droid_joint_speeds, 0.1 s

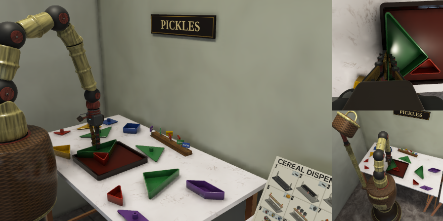R joints 5 20 44 100 -4 17 15, 484 -41 49, -1 -2 -100, -28 -96 2, 3. Torso joints 330. Base. Camera -626 -1242 757, 79 53 -31, 56 -83 -1

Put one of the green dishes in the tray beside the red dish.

[0.00, 0.01, 0.00, -0.01, 0.00, 0.01, 0.00, 0.86, 0.000, 0.000, 0.000, 0.00]
